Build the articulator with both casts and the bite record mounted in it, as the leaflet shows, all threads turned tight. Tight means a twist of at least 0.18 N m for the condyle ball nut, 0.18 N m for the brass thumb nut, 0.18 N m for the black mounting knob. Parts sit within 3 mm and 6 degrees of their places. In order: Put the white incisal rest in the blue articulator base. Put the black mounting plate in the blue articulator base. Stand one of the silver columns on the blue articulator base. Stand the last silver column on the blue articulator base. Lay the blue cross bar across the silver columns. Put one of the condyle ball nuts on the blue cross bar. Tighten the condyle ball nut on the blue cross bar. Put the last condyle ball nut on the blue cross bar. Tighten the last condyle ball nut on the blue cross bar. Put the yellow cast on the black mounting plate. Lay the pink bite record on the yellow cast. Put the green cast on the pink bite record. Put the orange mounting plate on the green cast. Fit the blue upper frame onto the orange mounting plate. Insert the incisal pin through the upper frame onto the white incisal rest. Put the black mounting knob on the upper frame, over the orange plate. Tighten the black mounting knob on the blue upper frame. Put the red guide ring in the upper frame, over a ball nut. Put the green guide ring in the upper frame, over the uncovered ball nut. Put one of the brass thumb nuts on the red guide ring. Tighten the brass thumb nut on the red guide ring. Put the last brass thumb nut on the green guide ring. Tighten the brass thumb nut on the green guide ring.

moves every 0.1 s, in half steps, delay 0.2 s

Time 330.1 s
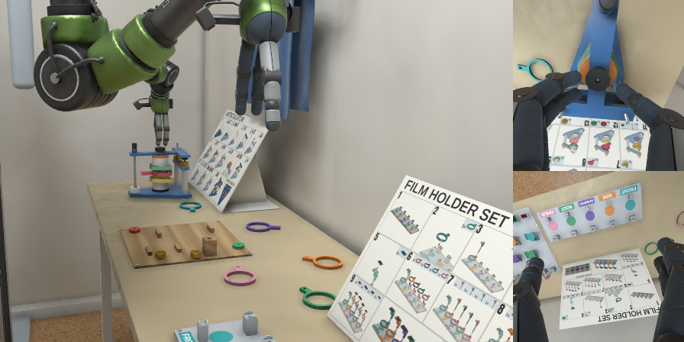C512 R504516431499600500478499598126t500425646i512574647m488574647e433509469 L423571697501600499465502594039t500529645i512473646m488472647e401504600

L497530503500462500500
L496528501500440500500
L498514500500426500500
L498504498500426502500
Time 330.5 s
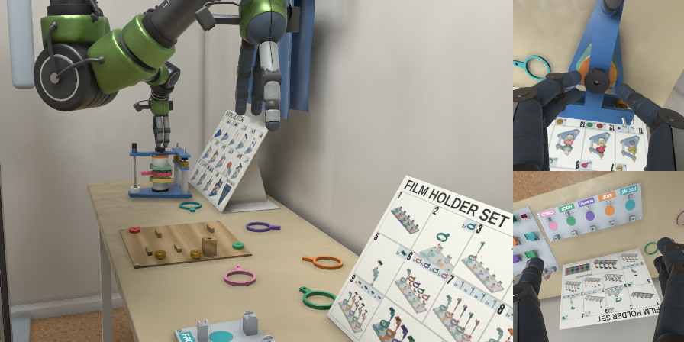C512 R504516431499600500478499598126t500425646i512574647m488574647e433509469 L423574697501600498456502590039t500529645i512473646m488472647e402504602

L500502498500438502500
L499502496500462502500
L498500498500482500500
hold
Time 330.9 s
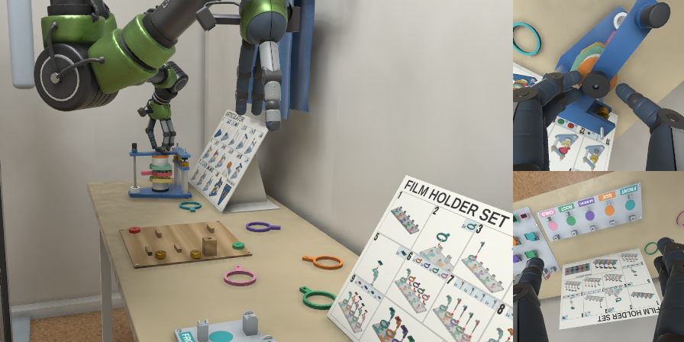C512 R504516431499600500478499598126t500425646i512574647m488574647e433509469 L423576697501600499422502563039t500529645i512473646m488472647e405501608

hold
hold
L500498498t500492500i500507500m500509499
Lt500498499i500501500m500503499
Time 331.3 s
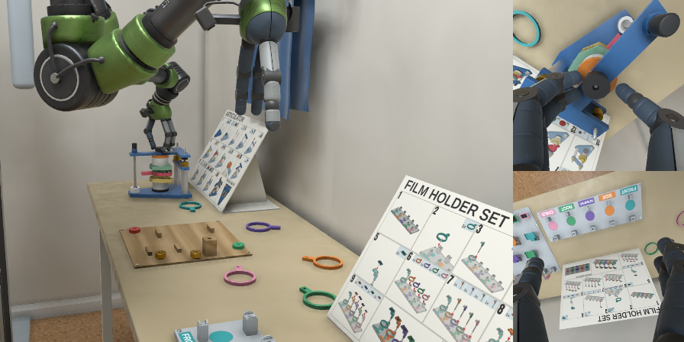C512 R504516431499600500478499598126t500425646i512574647m488574647e433509469 L423576697501600499418502557039t500529645i512473646m488472647e406500609

Lt500489497i500508499m500509498
Lt500482493i500514496m500514496
Lt500476490i500520493m500519493
Lt500479491m500517494
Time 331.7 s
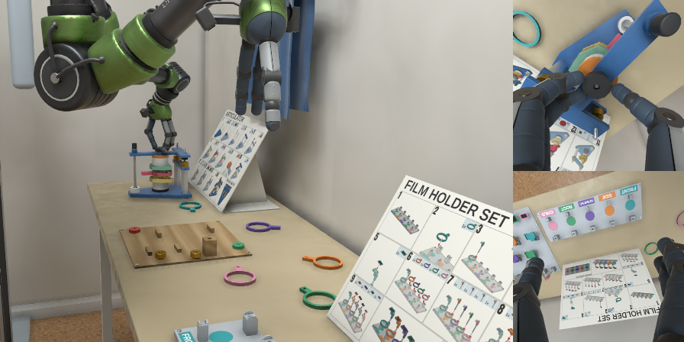C512 R504516431499600500478499598126t500425646i512574647m488574647e433509469 L423576697501600499418502557027t500522644i512476646m488478646e406500609

L498500498500512500500t500479491i500520493m500518493
L498502498500532500500
L500502498500548500500
L500502498500556500500m500518494
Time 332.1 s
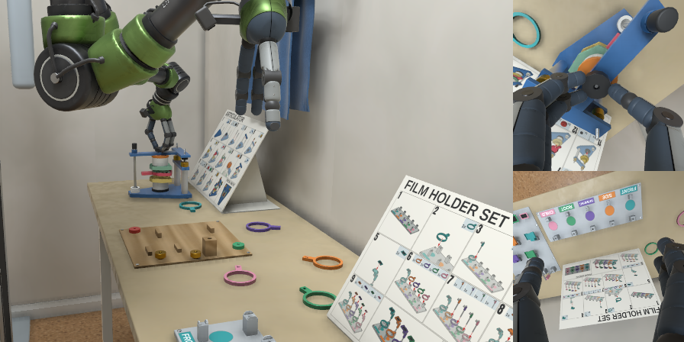C512 R504516431499600500478500598126t500425646i512574647m488574647e433509469 L423576697501600499420502560024t500520643i512477646m488480645e406500609

L500502498500560500500
L497504497500562500500
L497504495500550500500t500480492i500522492m500515494
L494504493500530500500t500482494i500524492m500513495
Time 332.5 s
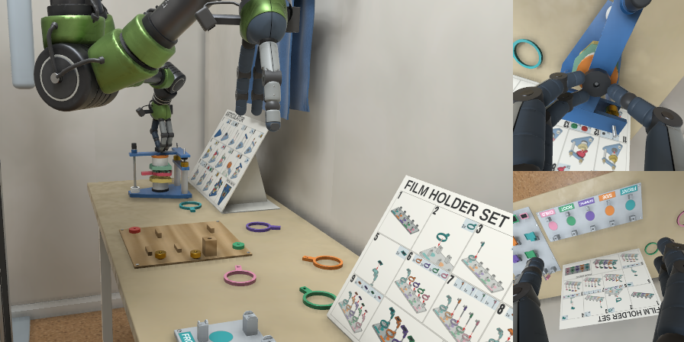C512 R504516431499600500478499598126t500425646i512574647m488574647e433509469 L424576698501600499444502583021t500518642i512476646m488483645e404502605

L492508493t500485495i500522492m500512495
hold
hold
hold
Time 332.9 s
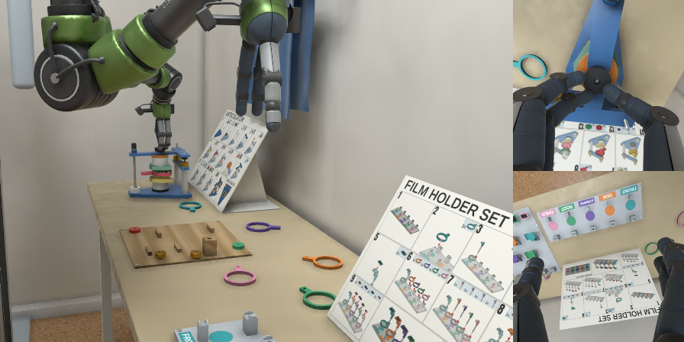C512 R504516430499600501478499598126t500425646i512574647m488574647e433509469 L424575698501600500460500591015t500513641i512476647m488486644e402503602

hold
Lt500491497i500517495m500507497
L490510494t500504501i500506498m500496500
Lt500514504i500497500m500487502
Lt500516505i500496500m500485503
Lt500518505i500496500m500485503
Lt500513503m500494501
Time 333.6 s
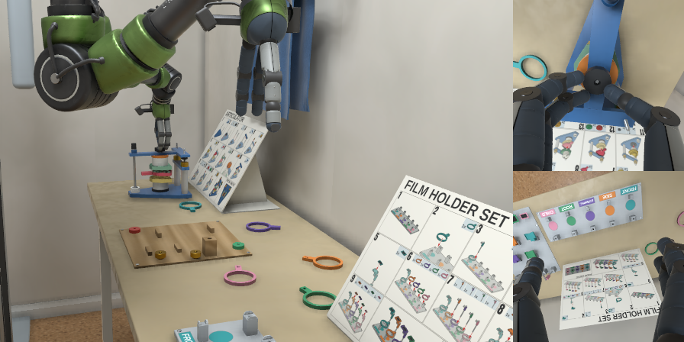C512 R505516430499600501478499598126t500425646i512574647m488574647e433509469 L424575697500600500460500592023t500518642i512475647m488480645e402503602

Lt500503500i500499500m500499500
Lt500498499
Lt500496499
hold
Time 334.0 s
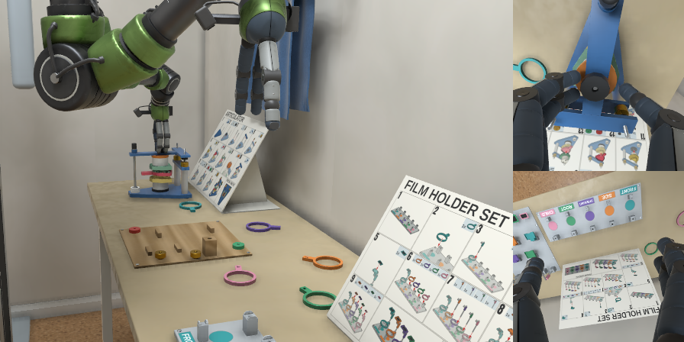C512 R504516431499600500478500598126t500425646i512574647m488574647e433509469 L423577697500600499460502592044t500532646i512472647m488471647e402504602

hold
hold
L498500498500474500500
L495500497500448500500
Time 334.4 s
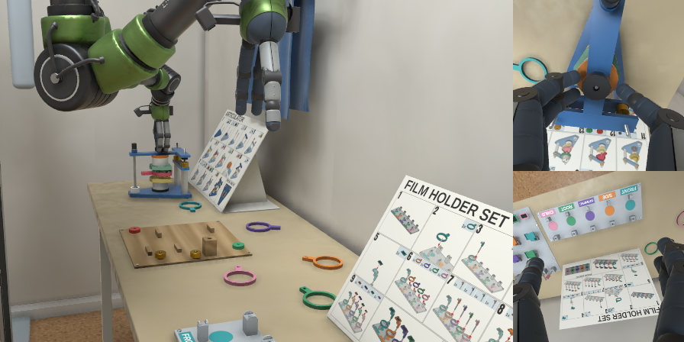C512 R504516431499600500478499598126t500425646i512574647m488574647e433509469 L423577697500600499460501592041t500529645i512472647m488471647e402503602

L496498499500430500500
L497498497500428500500
L500498498500450500500
L498498498500474500500
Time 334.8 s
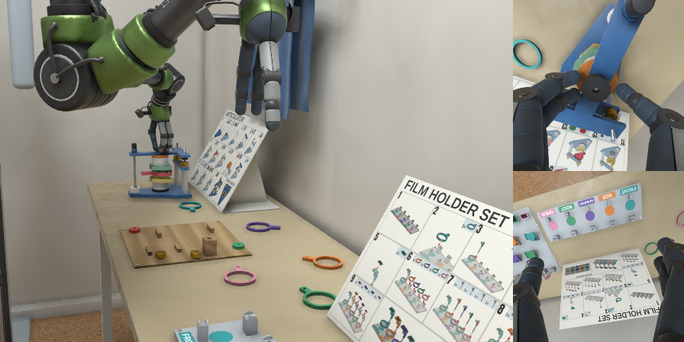C512 R504516431499600500478499598126t500425646i512574647m488574647e433509469 L423577697501600499434502575041t500529645i512472647m488471647e404502605

L498498498
hold
hold
hold
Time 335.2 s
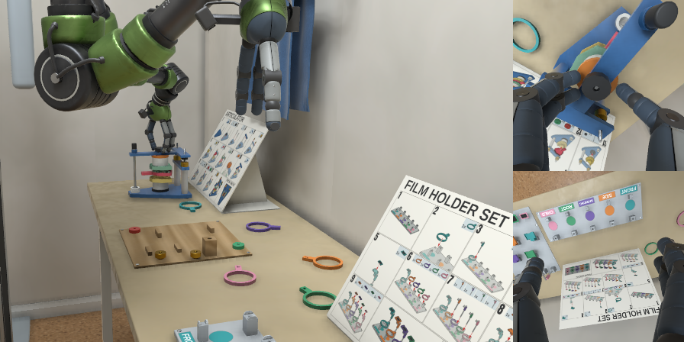C512 R504516431499600500478499598126t500425646i512574647m488574647e433509469 L423577697502600499422502563041t500529645i512472647m488471647e405501608

hold
Lt500492500i500509500m500509500
Lt500488500i500512500m500513500
Lt500488500i500512500m500513500
Lt500499499i500501499m500501499
Lt500490495i500509496m500507496
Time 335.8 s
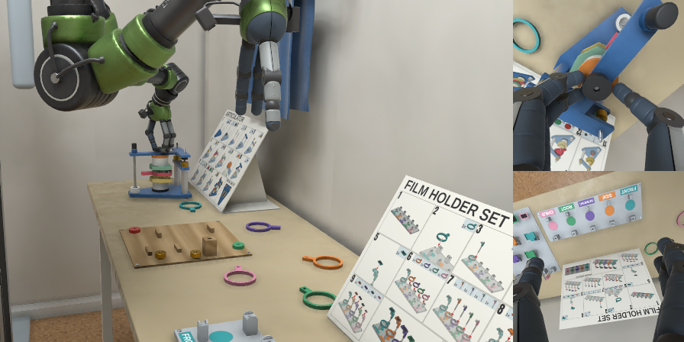C512 R504516431499600500478499598126t500425646i512574647m488574647e433509469 L423577697501600499422502563029t500523646i512477647m488478647e405501608

Lt500480490i500516493m500515493
Lt500476488i500520492m500518492
Lt500477490
Lt500477490i500521492m500519493
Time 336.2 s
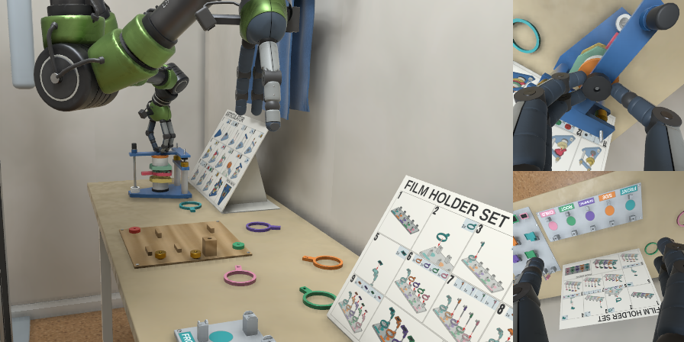C512 R504516431499600500478499598126t500425646i512574647m488574647e433509469 L423577697501600499422502563025t500521645i512478646m488480646e405501608

hold
L498496498500512502500
L498496498500532500500
L498498498500550500500
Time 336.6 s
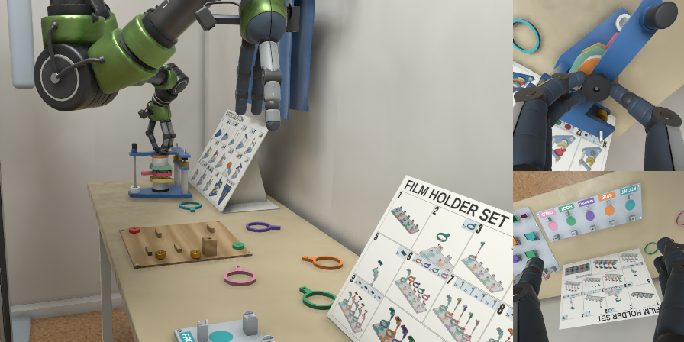C512 R504516431499600500478500598126t500425646i512574647m488574647e433509469 L423577697502600499423502563024t500520644i512478646m488480646e405501608

L498498498502560500500
L498496498502564500500
L497496497502566500500
L497498497500566500500
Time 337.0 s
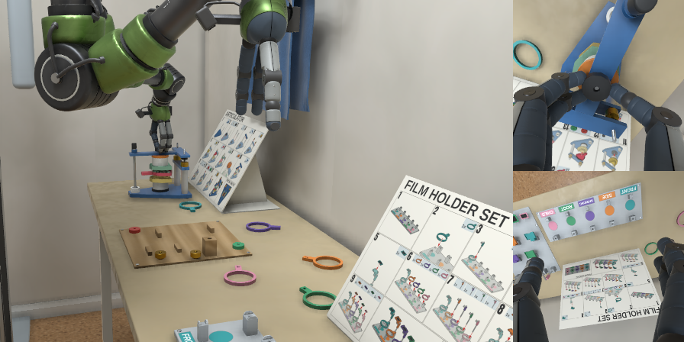C512 R504516431499600500478500598126t500425646i512574647m488574647e433509469 L423577697501600498444502583023t500520644i512478646m488481646e404502605

L497498497500566500500i500523491
L495498497500554500500m500515494
L493498497502534500500
Li500526490m500510496
